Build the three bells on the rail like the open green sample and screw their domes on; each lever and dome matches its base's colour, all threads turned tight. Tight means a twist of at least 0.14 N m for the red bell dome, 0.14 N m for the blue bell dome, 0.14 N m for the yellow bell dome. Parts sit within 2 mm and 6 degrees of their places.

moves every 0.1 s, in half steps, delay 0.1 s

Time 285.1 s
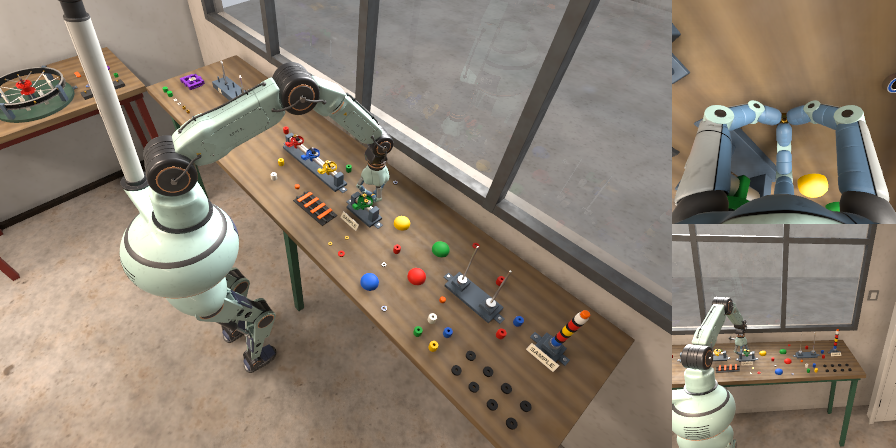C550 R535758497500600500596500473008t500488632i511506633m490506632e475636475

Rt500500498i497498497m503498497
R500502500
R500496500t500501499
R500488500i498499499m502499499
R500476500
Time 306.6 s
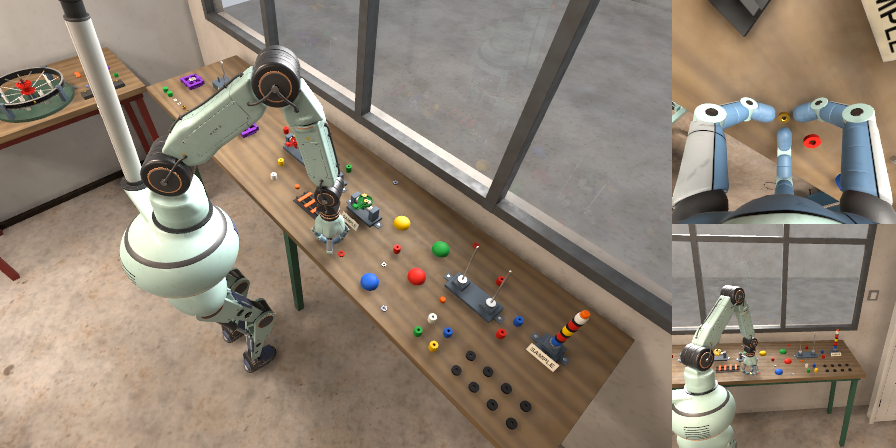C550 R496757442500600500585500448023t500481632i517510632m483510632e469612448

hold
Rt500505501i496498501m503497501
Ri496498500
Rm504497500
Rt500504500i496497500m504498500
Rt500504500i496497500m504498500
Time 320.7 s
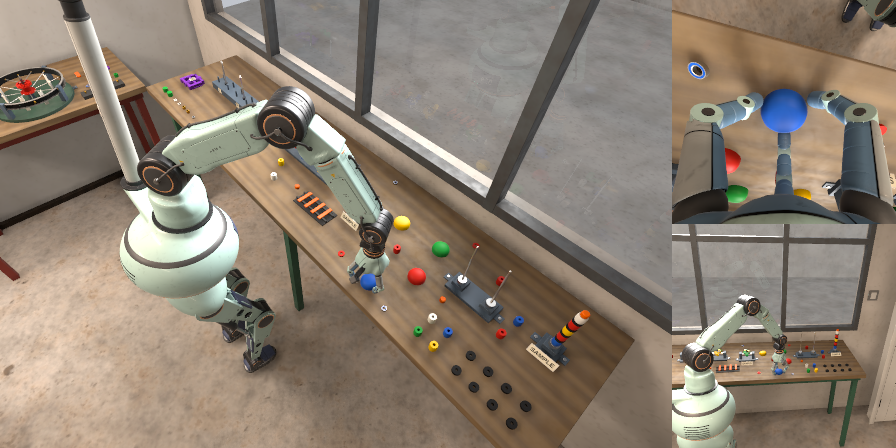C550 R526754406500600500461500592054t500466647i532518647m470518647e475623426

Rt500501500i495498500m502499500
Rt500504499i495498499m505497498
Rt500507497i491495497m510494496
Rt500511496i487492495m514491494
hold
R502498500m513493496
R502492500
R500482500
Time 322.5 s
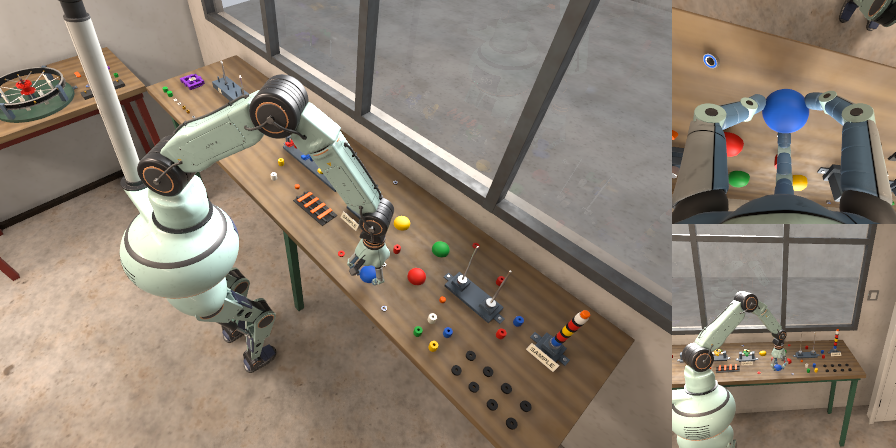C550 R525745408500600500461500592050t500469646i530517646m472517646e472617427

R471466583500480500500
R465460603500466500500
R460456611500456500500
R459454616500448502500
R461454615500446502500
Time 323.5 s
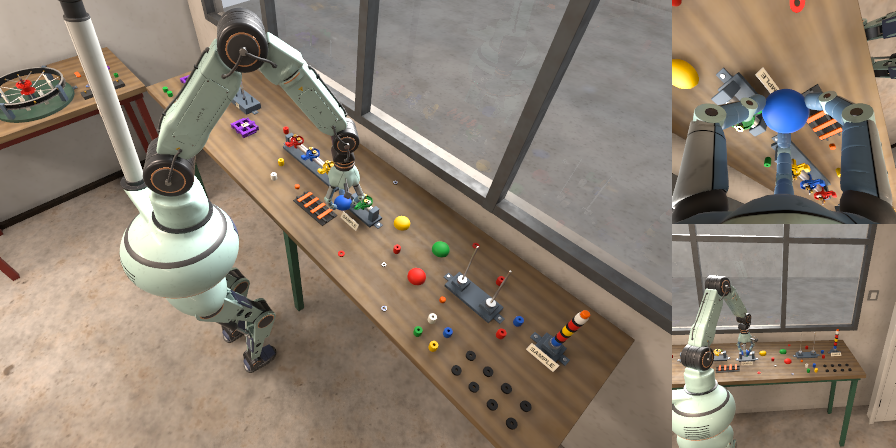C550 R506726465500600499407500536050t500469646i530517646m472517646e452596456

R458492622500446502500
R459492624500446502500
R459494624502448500500
R456498622502448502500
R456500622502446502500
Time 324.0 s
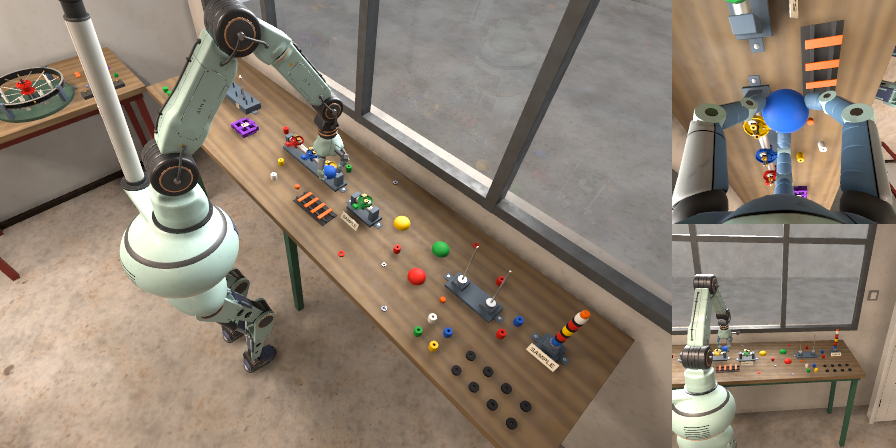C550 R494724499500600499401500486050t500469646i530517646m472517646e445595470

R460504622502448500500
R458506622502450500500
R461508615500462502500
R466508600500476502500
R477512570502488500500
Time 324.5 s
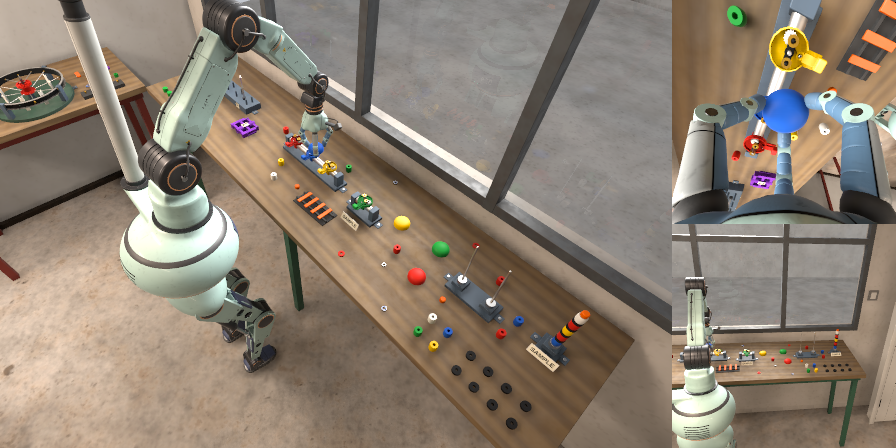C550 R482726533500600499416499445050t500469646i530517646m472517646e440602488

R486514541
R494508520
hold
hold
hold
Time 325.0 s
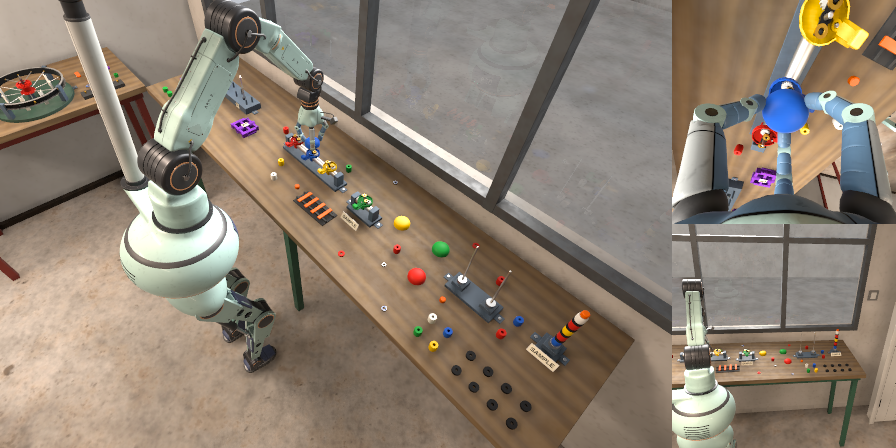C550 R480728538500600500417500444050t500469646i530517646m472517646e440604491

hold
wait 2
R500512498
R500522498
R500522500
R500518500
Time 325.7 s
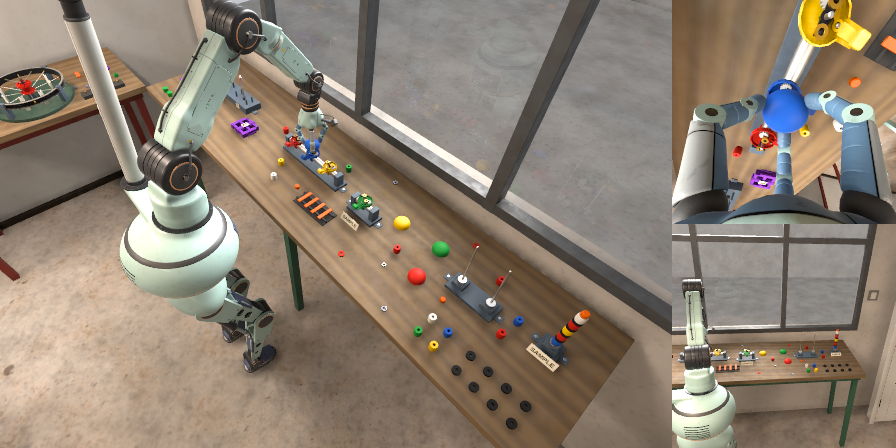C550 R480731538500600500417500444050t500469646i530517646m472517646e441606492

R500516500
R500516500
R500516500
R500514500
R500508500
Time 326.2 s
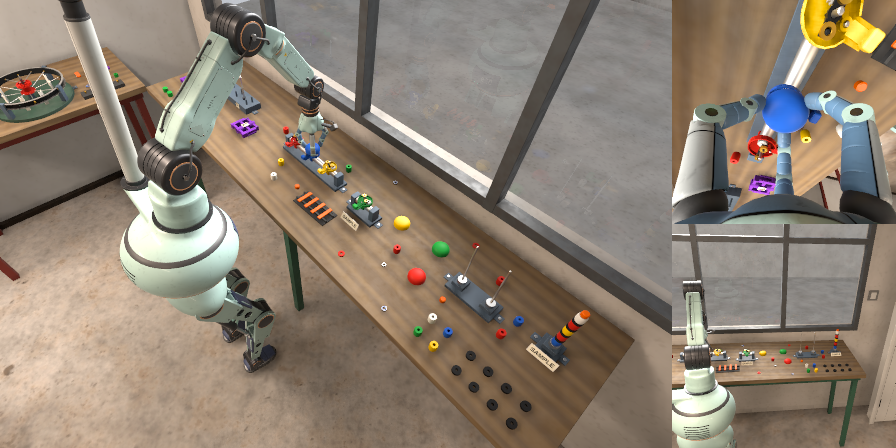C550 R480735538500600500417500444050t500469646i530517646m472517646e442608494

hold
R500502498
hold
R500502500500506500500
R502502500500546502500
R502502498502588502500
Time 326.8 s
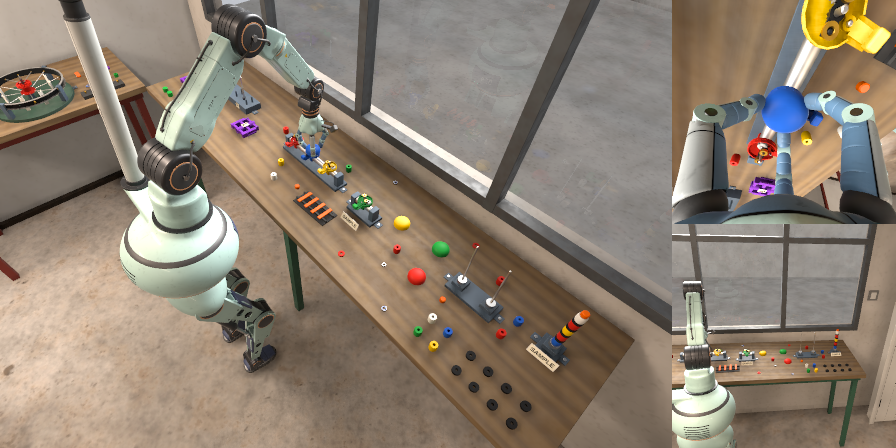C550 R480736538500600500414500449050t500468646i530517646m472516646e442608494

R502502498502608500500
R502502498500612500500
R501502496500614502500
R501502496500614502500i489492497m512493496
R501502496500612502500
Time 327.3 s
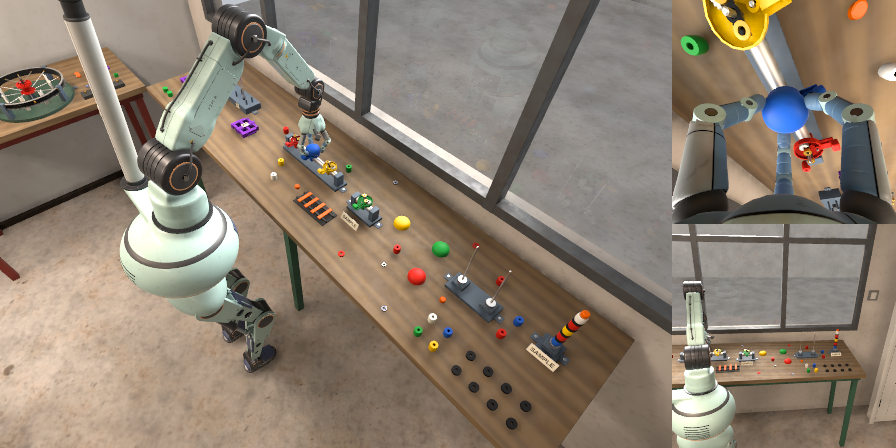C550 R481736538500600500410500544050t500468646i530517646m472516647e442608494

R499502496500614502500
R499502496500614500500
R499502496500614500500
R497500496500612502500
R497502496500614502500
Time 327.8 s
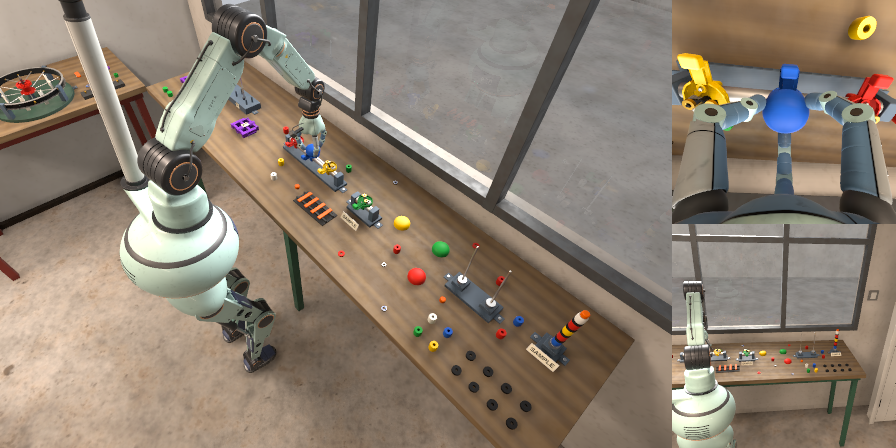C550 R481736537500600500493500600050t500469646i530517646m472517647e442608493

R497502496500614502500
R497502496500614500500
R497502496500612500500
R496502499500612502500
R496502499500612502500
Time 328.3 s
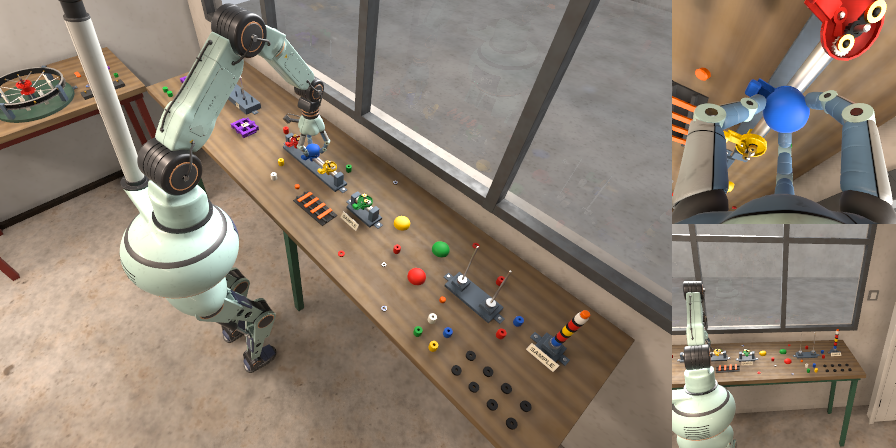C550 R480736537500600500577500564050t500469646i531517646m473517646e442608493

R496502499500614502500
R496502501500614502500
R498502500498614502500
R498502500498612502500
R498502500500612500500
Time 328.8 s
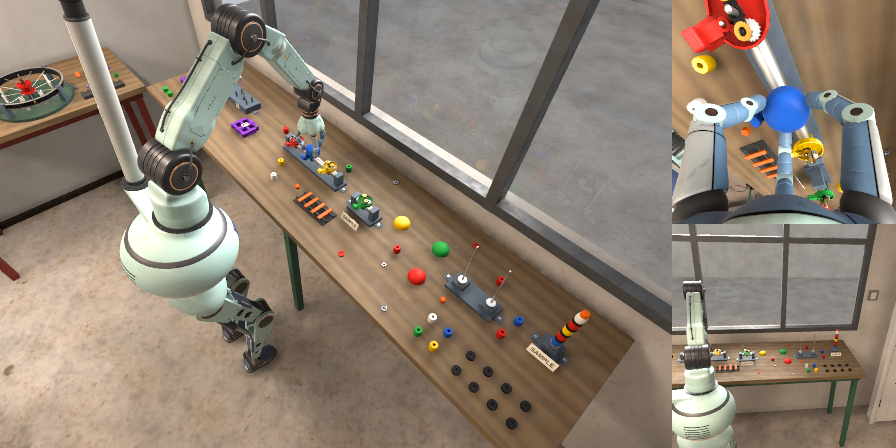C550 R480736537500600500594500466050t500469646i531517646m473517646e442608493

R498500502500612500500
R500500502500612502500i486493495m510491496
R500502502500612502500
R500502502500612502500
R500500502500610502500
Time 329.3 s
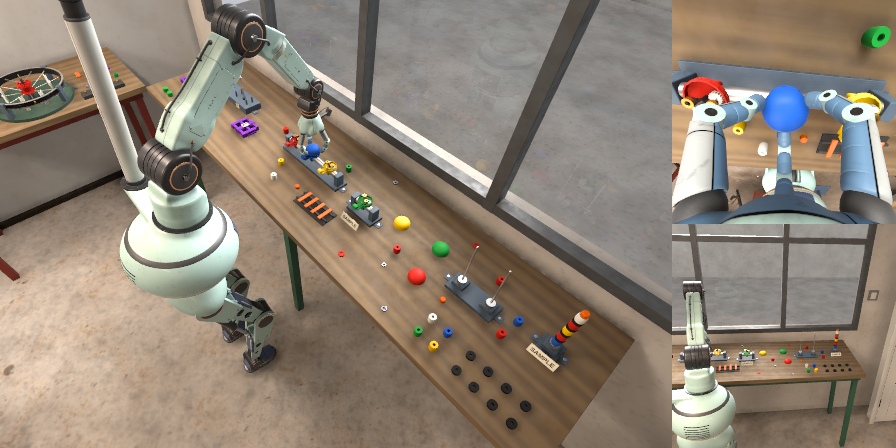C550 R480736538500600500517500401049t500468646i531516646m473516646e442608494

R502500500500602500500
R502500500500566500500
Ri488494497m511493496
hold
R500500500500500500500
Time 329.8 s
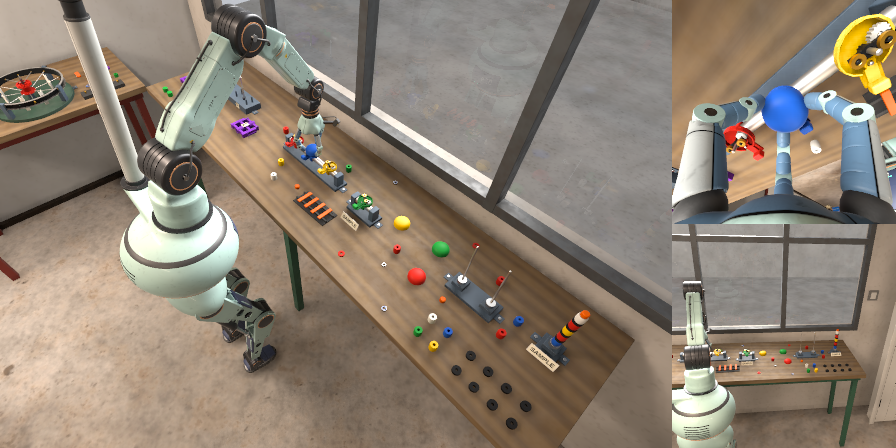C550 R480736538500600500449500414049t500468646i530516646m472515646e442608494

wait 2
R500494498t500508498i491495498m509495498
R501486496500492500500t500503499i497498499m503498499
R501488496500454500500t500499500i501501500m499501500
R500496498500412500500t500496500i505503500m497503500
R500500500500392500500t500494500i507504500m495504500
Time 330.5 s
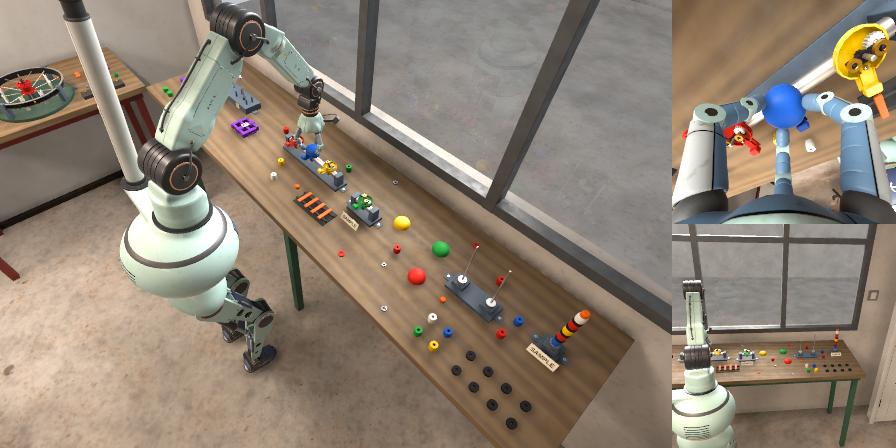C550 R480734538500600500470500405049t500468646i529516646m472515646e442607493

R500500500500388498500t500495500i503502500
R500500500500388498500t500496500i502501500m496503500
R500500500500390500500i500501501
R500500500500388500500
R502500500500388498500
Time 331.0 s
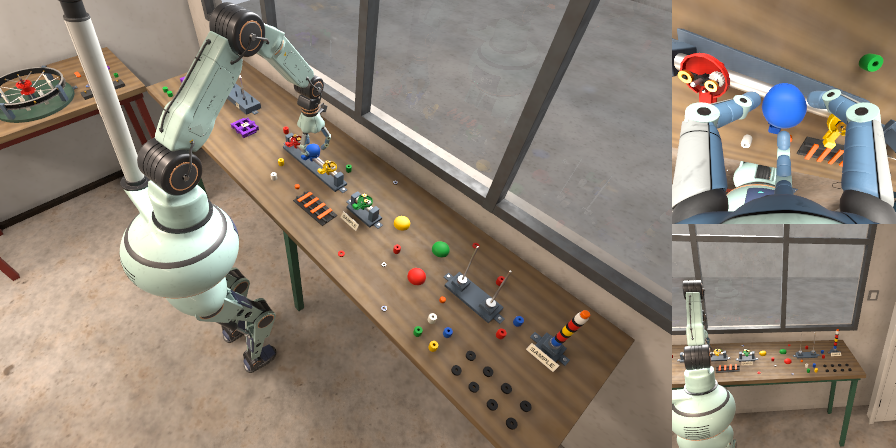C550 R480734538500600500559500419061t500462646i534519646m467519646e442607493

R500500500500386498500
R500500500500388500500
R500500500500390500500i501500500
R500500500500388498500
R500500500500386498500
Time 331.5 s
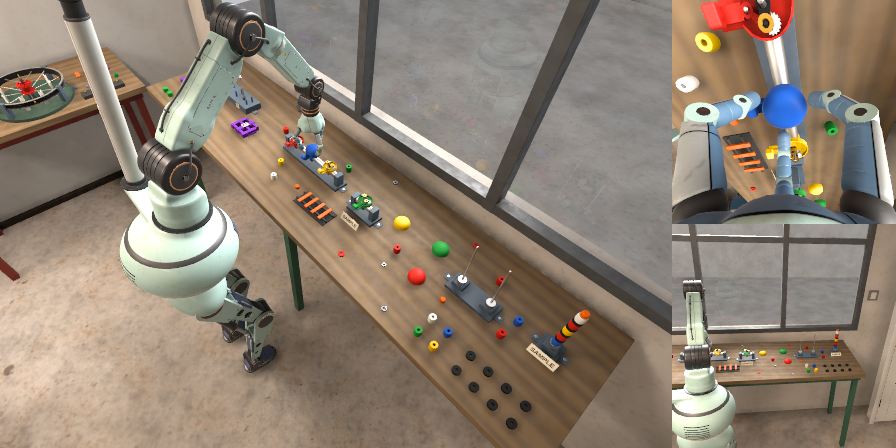C550 R480734538500600500599500510062t500461646i534520647m466519646e442607493

R500500500500390498500
R500500500498388500500
R500500500498390500500
R500500500500390498500
R500500500500388498500
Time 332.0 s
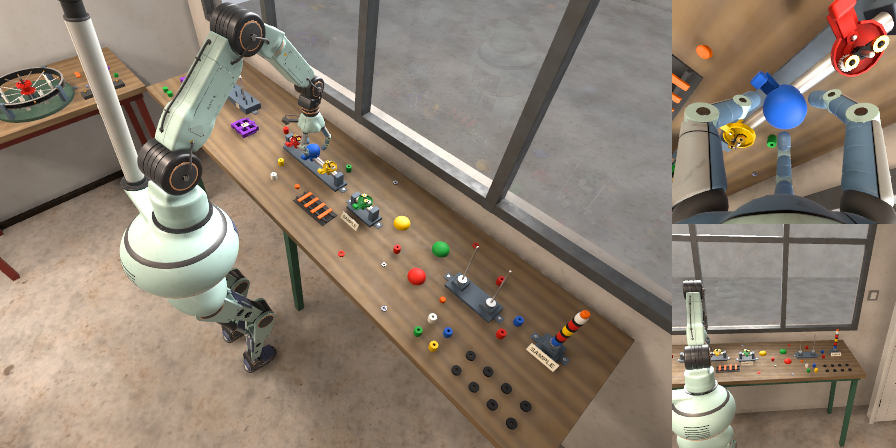C550 R480734538500600500540500592062t500461646i534520647m466519646e442607493

R500500500500386500500
R500500500500390500500
R500500500500388498500
R500500500500388498500
R500500500500388498500
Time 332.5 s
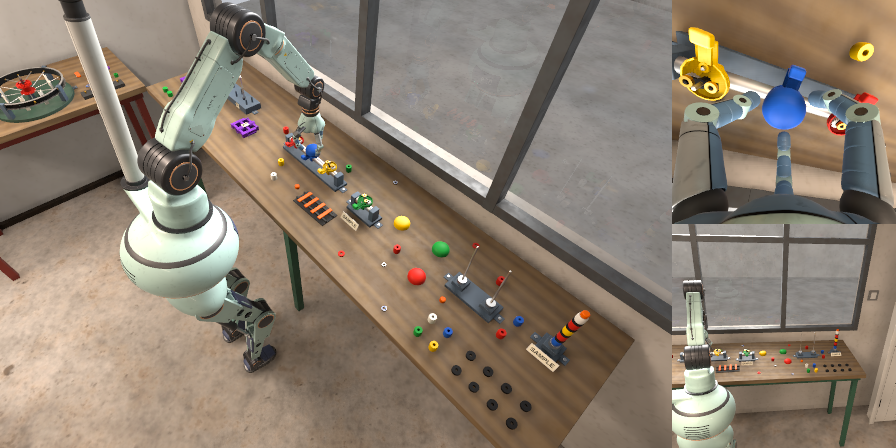C550 R480734538500600500433500574062t500461646i534520647m466519646e441607493

R500500500500390498500
R500500500500388500500
R500500500500388500500
R500500500500388498500
R500502500500396498500
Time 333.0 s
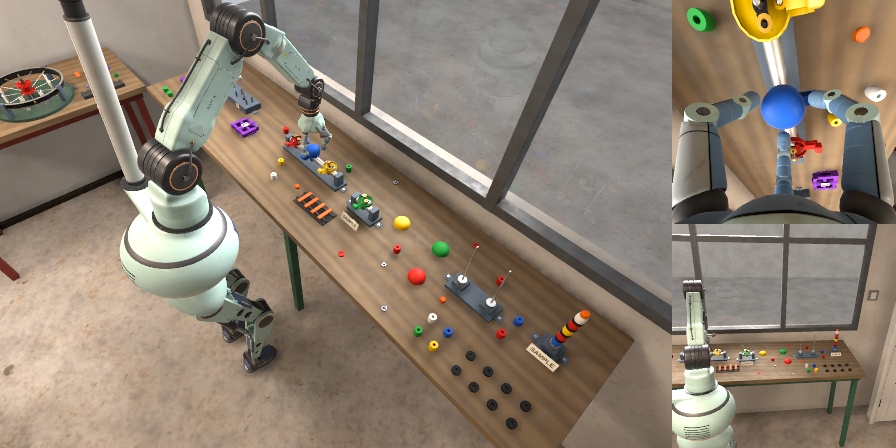C550 R480734538499600500400499490062t500461646i534520647m466519646e442607493

R500508500500434498500
R500512500500476500500
hold
hold
R500500500
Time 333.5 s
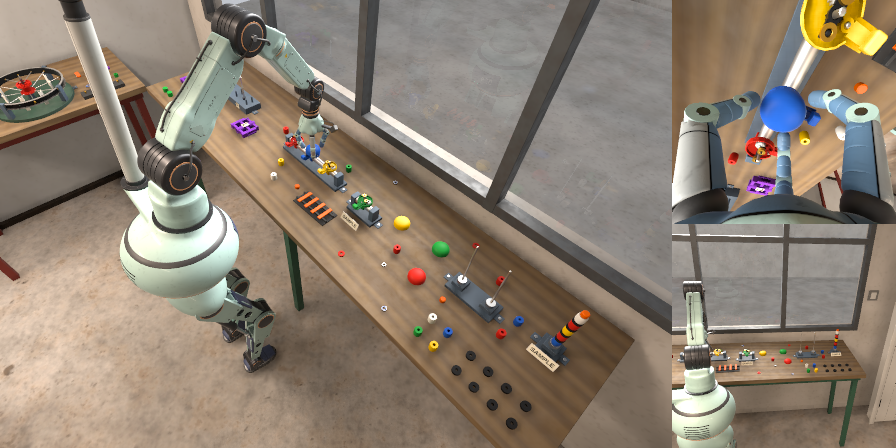C550 R480735538500600500418500443062t500461646i534520647m466519646e442608493

hold
Rt500504500i496498500m504498500
hold
Rt500504500i496498500m504498500
Rt500504500i496498500m504498500
Rt500499500i496498500m504498500
Ri496498500m499500500
Rt500501500i499500500m501499500
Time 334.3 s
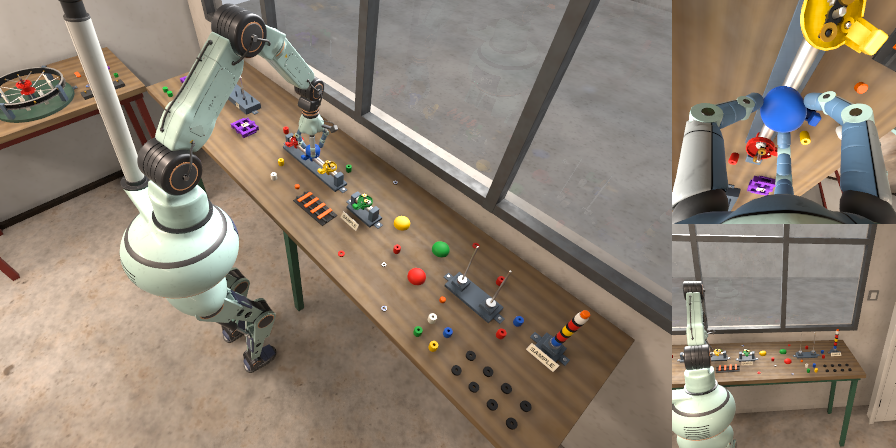C550 R480735538500600500418500443053t500464646i529517647m470517647e442608493

Rt500506499i495497498m506497498
Rt500510498i490494497m511494497
Rt500511497i487493495m514492495
R500500500500508500500
R500502500500546500500m512493496
R500502500500588500500
R500502500500608502500
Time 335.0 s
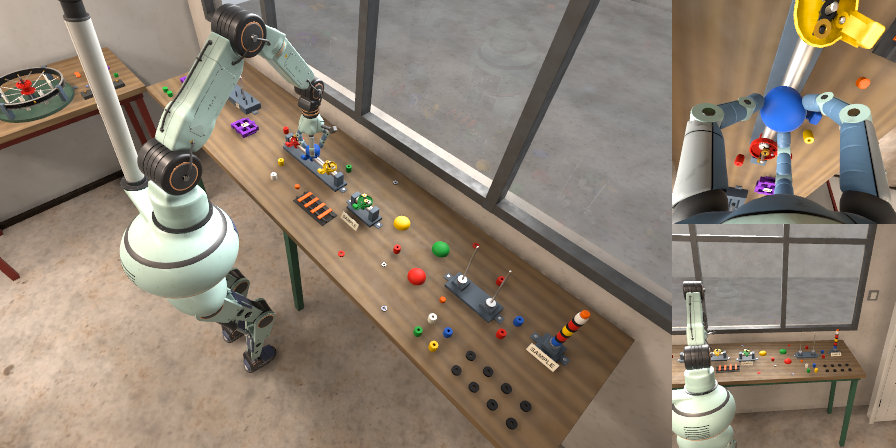C550 R480735538500600500407500464049t500466646i528516646m472516646e442608493

R500502500500612502500
R500500500500614502500
R500500500500612502500
R500502498500610502500
R500502498500612502500
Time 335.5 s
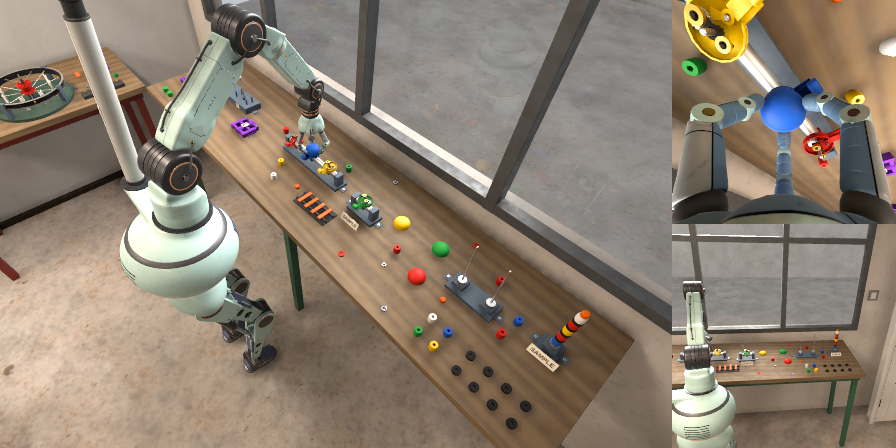C550 R480735538500600501421500562049t500467646i527516646m472517646e442608493

R500500498500612502500
R500500498498612502500
R500502500498612502500
R500502500500612500500
R500500498500612500500
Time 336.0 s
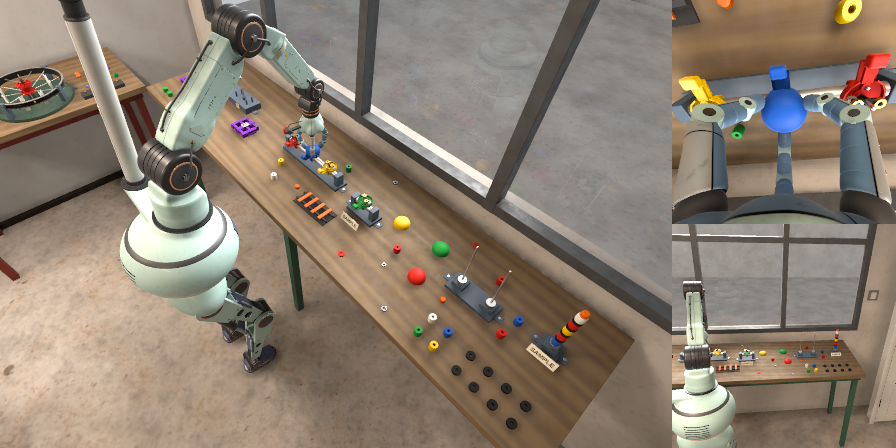C550 R480735538500600500504500600049t500467646i527516646m472517646e442608494

R500502498500612502500
R500502498500612502500
R500500498500612502500
R500500498500614500500
R500502498500610500500
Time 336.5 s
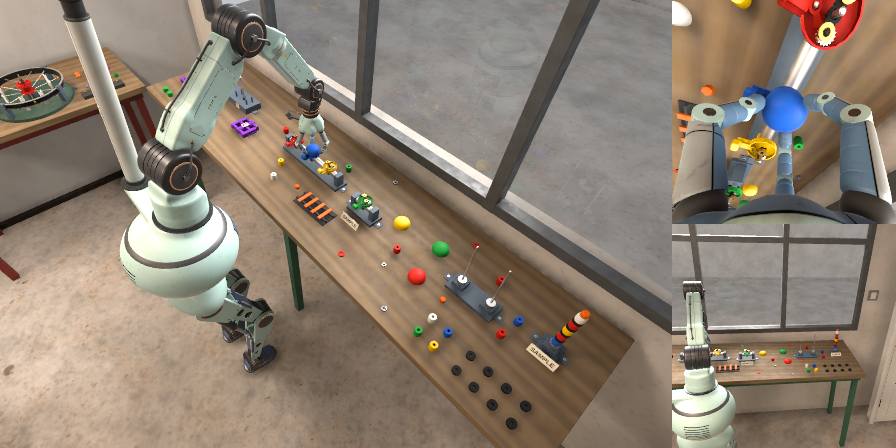C550 R480735538500600500593500537049t500468646i528516646m473517646e442608494

R500502498502612502500
R500500498502612502500
R500500498500612500500t500508498i486494496
R500502500500610500500
R500502500500612502500
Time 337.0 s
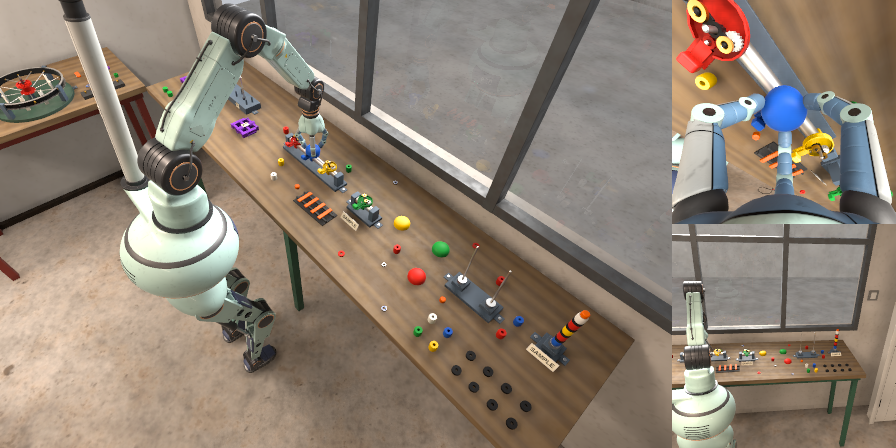C550 R480735538500600500579500438049t500467646i528516646m473517646e442608493

R500500498500612502500
R500500500500612502500
R498502500500612500500
R498502500500612500500
R500500500500606500500
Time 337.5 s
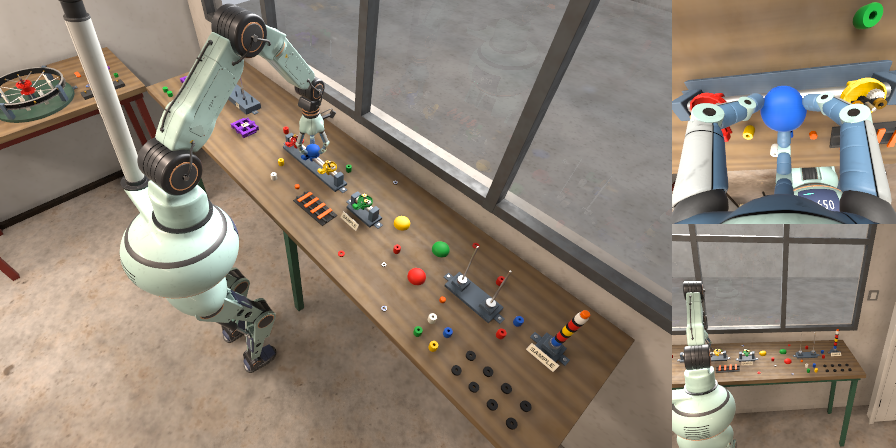C550 R480735538500600500497500400049t500467646i528516646m472516646e442608493

R500500500500566502500
hold
hold
hold
R500494500t500505499i494498498m506497498
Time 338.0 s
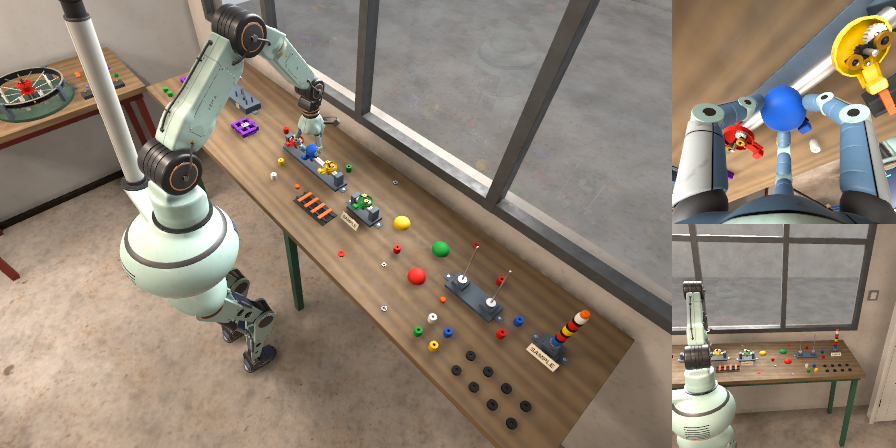C550 R480735538499600500449500414049t500467646i527516646m472516646e442608493

R500488500500492500500t500499500i499500500m500500501
R500490500500454498500t500497500i502501500m498501500
R500498500500412498500t500494500i505502500m495503500
R500500500500394500500i507503500m494504500
R500500500500390500500
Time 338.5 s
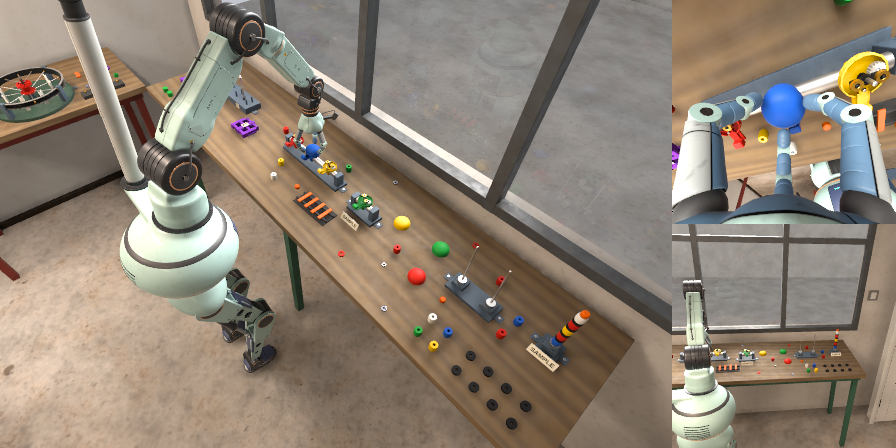C550 R480734538500600500501500400056t500462646i530518646m469518646e442607493

R500500500500388498500t500498500
R500500500500388498500
R500500500500388500500
R500500500500388500500m499500500
R500500500500388498500
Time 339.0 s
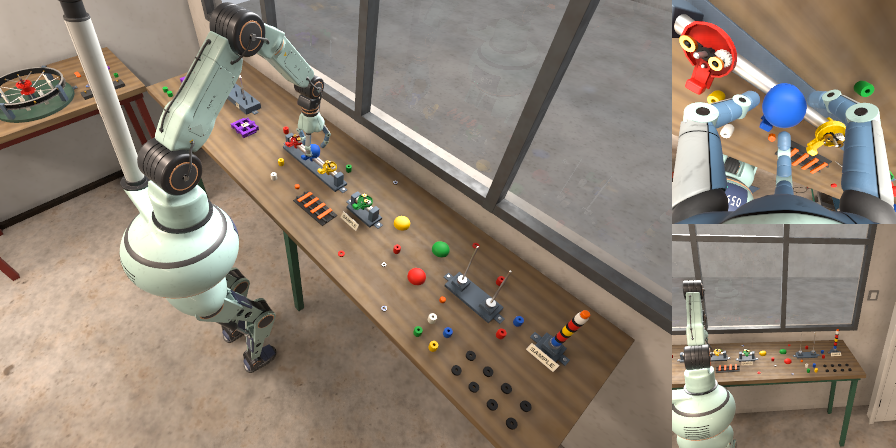C550 R480734538500600500587500451062t500461646i533519646m466520646e442607493

R500500500500388498500
R500500500500388500500
R500500500500390500500
R500500500500390498500
R500500500500388498500
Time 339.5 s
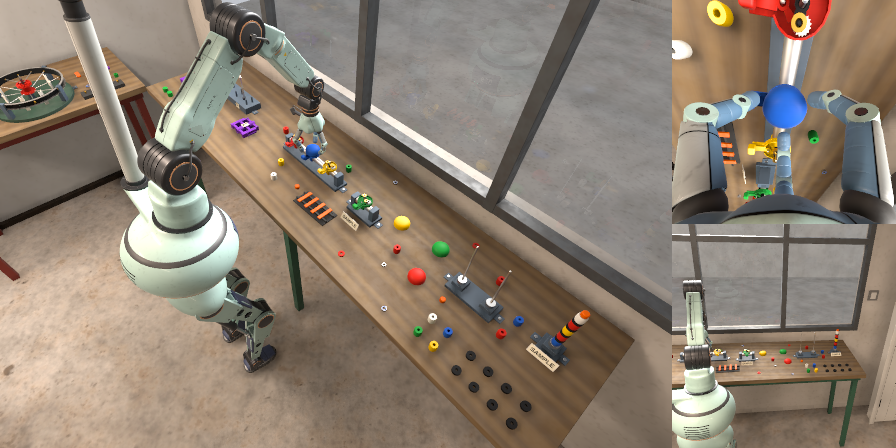C550 R480734538500600500587500550062t500461646i534519646m466519646e441607493

R500500500498388500500
R500500500498388500500
R500500500500388498500
R500500500500388498500
R500500500500388500500
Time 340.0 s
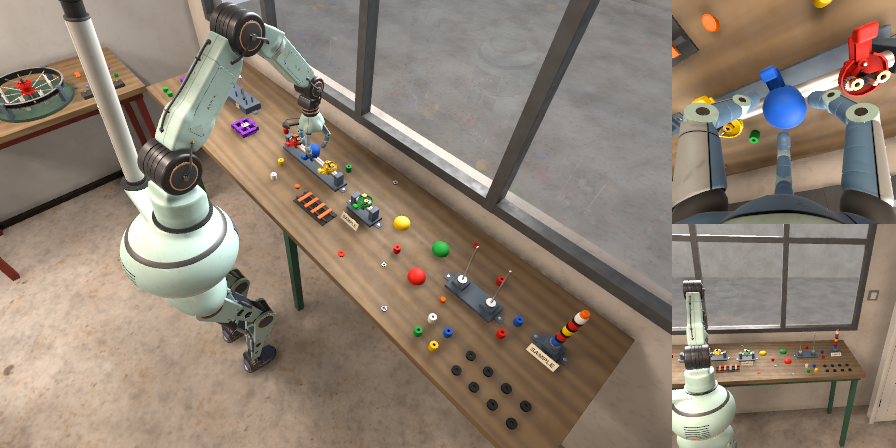C550 R480734538500600500510500599062t500461646i534519646m466519646e441607493

R500500500500390500500
R500500500500388498500
R500500500500388498500
R500500500500390498500
R500500500500388500500
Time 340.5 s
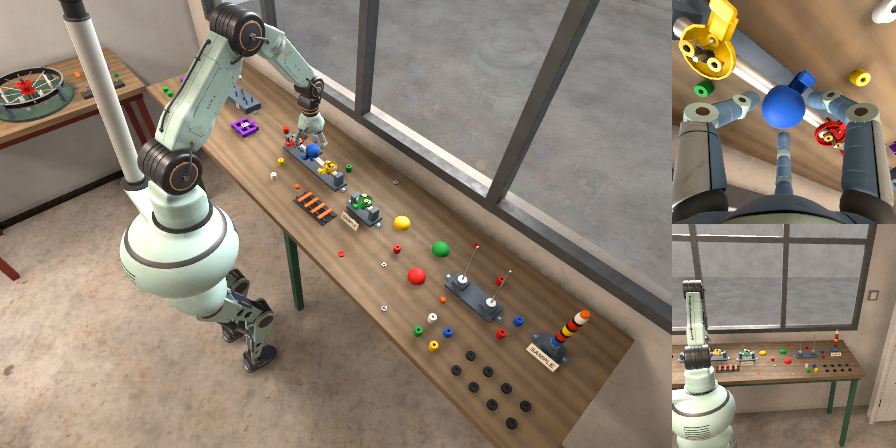C550 R480734538500600500414500551062t500461646i534519646m466519646e441607493

R500500500500386500500
R500500500500390498500
R500500500500390498500
R500502500500396498500
R500508500500434500500
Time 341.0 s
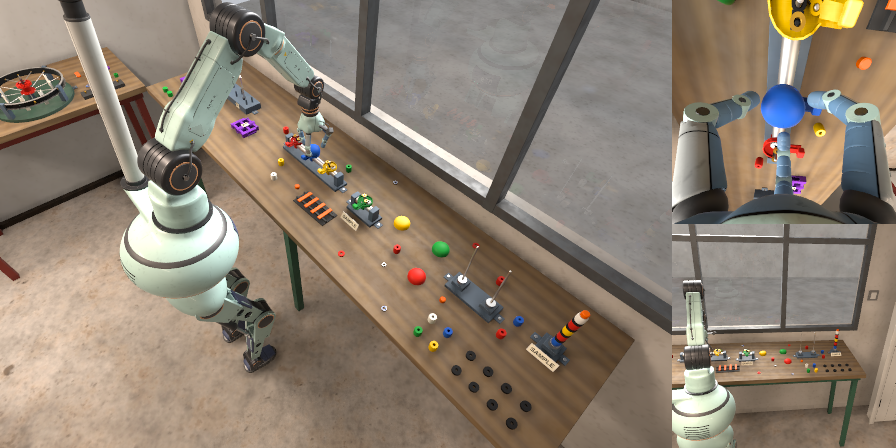C550 R480734538500600500408500461062t500461646i534519646m466519646e441607493

R500512500
hold
R500504500
hold
hold
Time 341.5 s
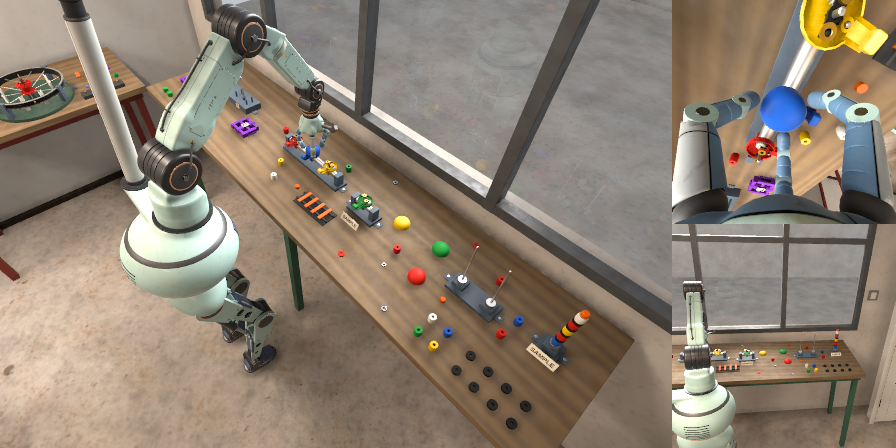C550 R480736538500600500417500444062t500461646i534519646m466519646e442608494

Rt500504500i497498500m504498500
hold
Rt500504500i497498500m504498500
Rt500504500i497498500m504498500
Rt500499500i497498500m504498500
Ri497498500m504498500
Ri497498500m499500500
Rt500504500m504498499
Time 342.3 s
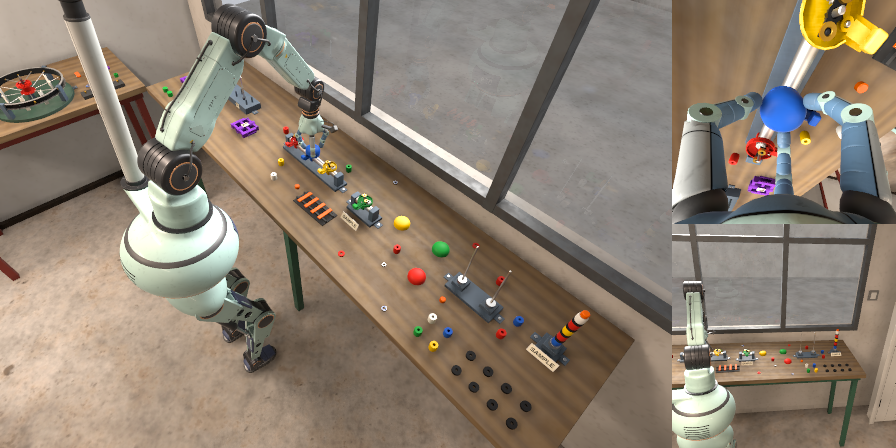C550 R480736538500600500417500444053t500463646i529516646m470517647e442608494

Rt500508499i493496498m508495497
Rt500511497i488494496m514493495
R500500500500506500500
R500500500500546500500i488494496
R500500500500588500500m512493496
R500500500500608500500
R500500498500612502500t500508498
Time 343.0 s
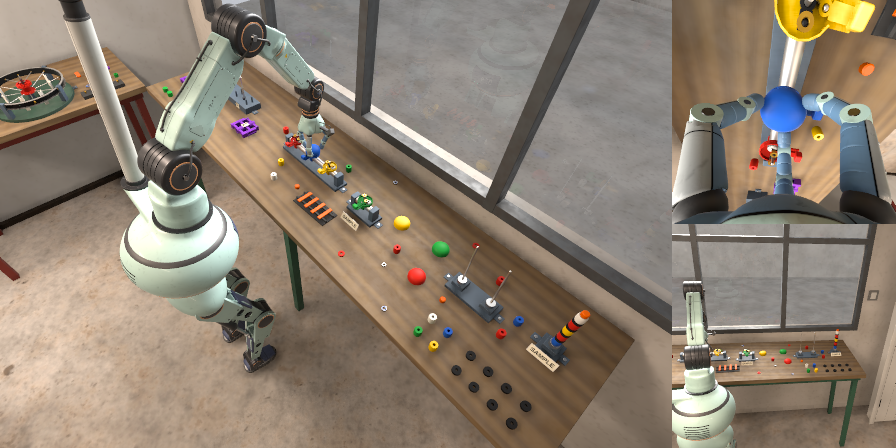C550 R480735538500600500401500484049t500466646i528516646m472517646e442608494

R500500498500612502500
R500500498500612502500
R500500500500612500500
R500500498500612500500
R500500498500612502500
